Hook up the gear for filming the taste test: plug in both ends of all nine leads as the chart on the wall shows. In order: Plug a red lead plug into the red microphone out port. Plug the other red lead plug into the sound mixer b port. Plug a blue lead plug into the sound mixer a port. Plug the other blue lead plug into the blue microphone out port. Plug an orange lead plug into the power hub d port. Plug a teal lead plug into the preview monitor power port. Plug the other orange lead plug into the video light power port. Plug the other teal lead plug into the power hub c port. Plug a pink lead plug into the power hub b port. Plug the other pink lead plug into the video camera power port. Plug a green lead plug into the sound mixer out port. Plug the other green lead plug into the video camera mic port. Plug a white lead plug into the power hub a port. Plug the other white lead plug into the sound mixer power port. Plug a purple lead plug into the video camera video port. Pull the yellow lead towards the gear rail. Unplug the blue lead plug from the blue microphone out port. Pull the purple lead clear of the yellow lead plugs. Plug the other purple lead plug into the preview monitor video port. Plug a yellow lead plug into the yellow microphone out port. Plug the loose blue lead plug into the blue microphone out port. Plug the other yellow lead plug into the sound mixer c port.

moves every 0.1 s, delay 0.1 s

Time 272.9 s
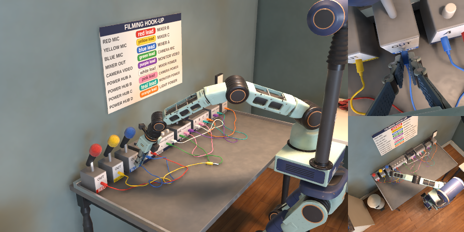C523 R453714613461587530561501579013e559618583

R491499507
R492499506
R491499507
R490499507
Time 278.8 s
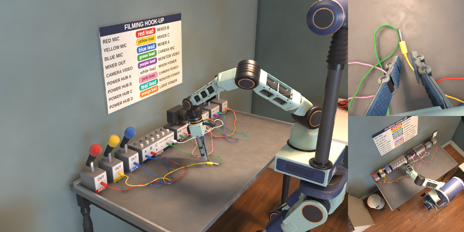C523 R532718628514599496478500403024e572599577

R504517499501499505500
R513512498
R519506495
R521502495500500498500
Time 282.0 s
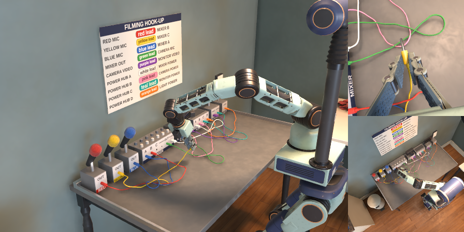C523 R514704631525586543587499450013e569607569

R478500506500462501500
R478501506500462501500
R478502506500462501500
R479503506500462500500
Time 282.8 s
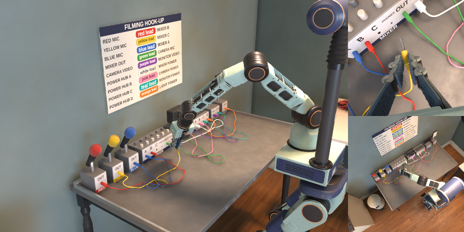C523 R494709636471586541581499559013e576592580

R478518512499473501500
R481515511499483501500
R487510509499492501500
R493505505499497500500
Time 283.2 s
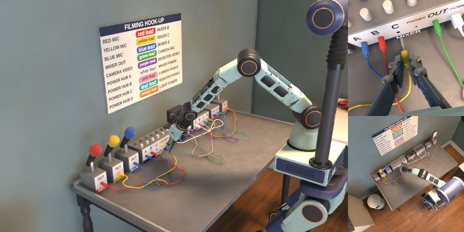C523 R486715641460586531562500579013e573594595

R498502502
hold
hold
hold
R498499501
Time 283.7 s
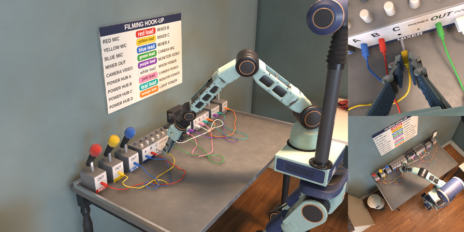C523 R486715641460586530561501579013e573594596

R496499501501500501500
R495500502
R495500503
R495499504
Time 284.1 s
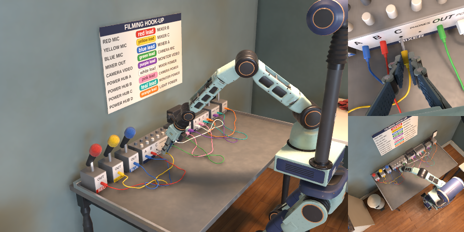C523 R484715642459586531561500579013e572595596

R496500503
R496500503
R495500504
R495500504
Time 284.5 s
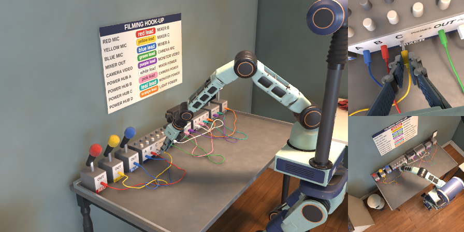C523 R482715644459586531561500579013e571596598

R496500503
R495500504
R493500505
R493500505
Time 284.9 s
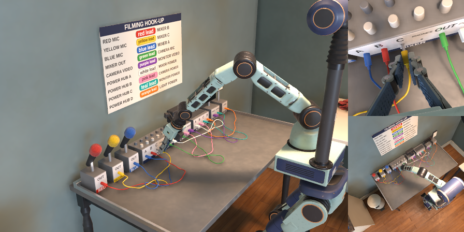C523 R480715645459586531561500579013e570597599

R494500504
R493499505
R492499506
R490499507
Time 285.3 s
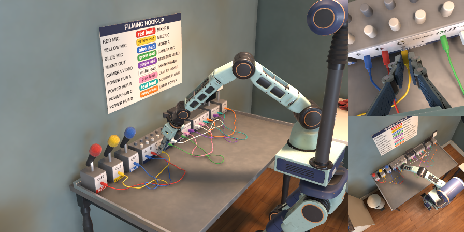C523 R480715645460587531561500579013e570598601

R489500508
R491499507
R492499506
R491499507
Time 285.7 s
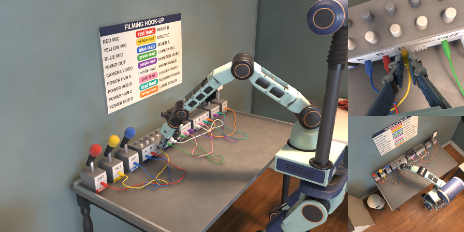C523 R478715647460587531561500579013e569599602

R489499508
R491499507
R493500505
R495500504
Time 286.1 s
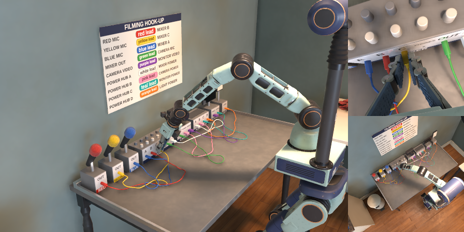C523 R478715647461587530561500579013e569600603

R497500502
R499500501
R500500500
hold
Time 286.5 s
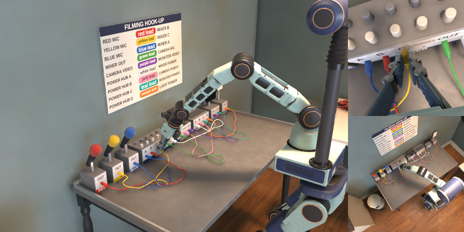C523 R478715647459586531561501579013e569599601

hold
R500500500500500500527
hold
hold
